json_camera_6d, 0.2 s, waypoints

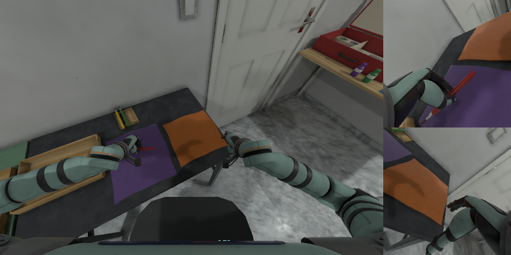R 146 84 569, -1 52 85, -15 -84 51, 81, tips 13 -10 103, 18 89 104, 3 90 105. L -229 90 592, 4 49 87, 2 87 -50, 7, tips 13 -29 104, 18 -49 105, 3 -49 105. Base. Head 0 50. Camera 1385, 0 -56 -83
{"right": {"position": [0.146, 0.084, 0.569], "rotation": [-0.988, 0.126, -0.088, -0.153, -0.845, 0.513], "gripper": 0.081, "thumb": [0.013, -0.010, 0.103], "index": [0.018, 0.089, 0.104], "middle": [0.003, 0.090, 0.105]}, "left": {"position": [-0.229, 0.090, 0.592], "rotation": [0.999, -0.033, -0.023, 0.018, 0.869, -0.495], "gripper": 0.007, "thumb": [0.013, -0.029, 0.104], "index": [0.018, -0.049, 0.105], "middle": [0.003, -0.049, 0.105]}, "base": [0.000, 0.000, 0.000], "head": [-0.001, 0.874]}

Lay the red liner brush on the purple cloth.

{"right": {"position": [0.146, 0.084, 0.569], "rotation": [-0.988, 0.126, -0.088, -0.153, -0.845, 0.513], "gripper": 0.081, "thumb": [0.013, -0.010, 0.103], "index": [0.018, 0.089, 0.104], "middle": [0.003, 0.089, 0.105]}, "left": {"position": [-0.212, 0.121, 0.574], "rotation": [0.985, -0.157, 0.075, 0.173, 0.843, -0.509], "gripper": 0.000, "thumb": [0.014, -0.039, 0.101], "index": [0.017, -0.042, 0.103], "middle": [0.003, -0.046, 0.103]}, "base": [0.000, 0.000, 0.000], "head": [-0.001, 0.874]}
